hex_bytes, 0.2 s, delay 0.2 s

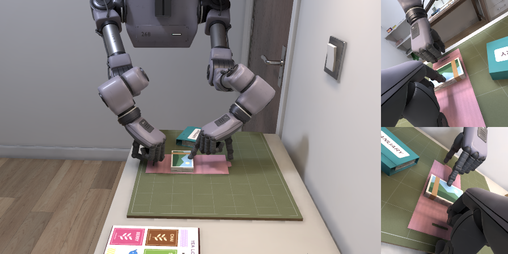R -97 499 894, -5 100 1, 97 5 -25, 9, tips 15 19 109, 22 42 64, 5 44 74, -11 40 66, -27 37 59. L 73 481 905, -7 100 -2, 96 7 26, 71, tips 15 12 123, 26 -105 124, 5 -44 74, -11 -40 66, -27 -38 59. Base. Camera 512, 1 40 92, 100 -3 0

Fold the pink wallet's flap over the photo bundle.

8027FD8317F37FE80BE818008008008008008008008008008008008008008008007FB80080980080080047D800800800800800800800800800800800800800800800800800800
